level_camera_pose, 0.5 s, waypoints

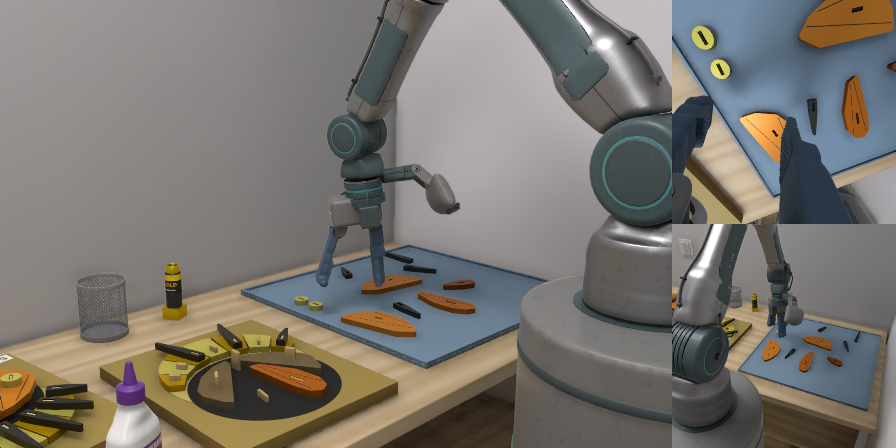R 66 398 1246, 12 99 0, 99 -12 10, 80. Base. Camera 472, 0 24 97, 100 0 0
R516600562512599500599488510080 B500500500

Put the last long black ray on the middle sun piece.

R531600607514599493589484458090
